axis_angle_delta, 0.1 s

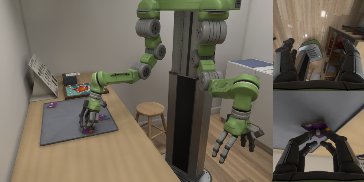R 563 -188 36, 44 1 -90, -2 100 0, 10, tips 18 -13 147, 18 12 147, -18 12 146, -18 -11 147. L 336 465 97, 0 0 -100, 93 -36 0, 126, tips 18 74 147, 18 -74 147, -18 -74 147, -18 74 147. Base. Camera 1050 674 601, -66 -66 -37, -71 71 -1

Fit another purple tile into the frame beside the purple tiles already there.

right position: 0.0 0.0 0.0; gripper: 0.0; thumb: 0.0 0.3 -0.2; index: 0.0 -0.7 -0.3; middle: 0.0 -0.5 -0.2; ring: 0.0 0.6 -0.3
left position: 0.0 0.0 0.0
base: 0.0 0.0 0.0
